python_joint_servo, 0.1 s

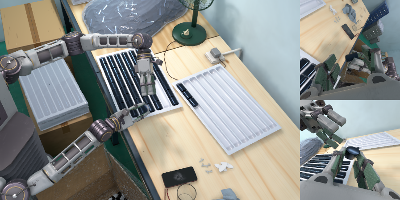R joints 65 -6 -64 67 -125 27 32, 662 355 177, 43 87 -23, 70 -48 -53, 33. L joints 65 66 -41 79 -68 79 24, 669 423 233, 41 -64 -65, 8 -69 72, 73. Torso joints 166. Camera 1043 -544 1432, -23 60 -77, 93 37 1
right.servo_j([1.129, -0.112, -1.119, 1.175, -2.178, 0.468, 0.561])
right.gripper.move(0.033)
left.servo_j([1.127, 1.156, -0.716, 1.376, -1.192, 1.387, 0.421])
left.gripper.move(0.073)
torso.move(0.166)

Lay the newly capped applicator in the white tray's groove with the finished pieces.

right.servo_j([1.129, -0.112, -1.119, 1.174, -2.177, 0.469, 0.561])
right.gripper.move(0.000)
left.servo_j([1.114, 1.139, -0.728, 1.387, -1.208, 1.357, 0.442])
left.gripper.move(0.068)
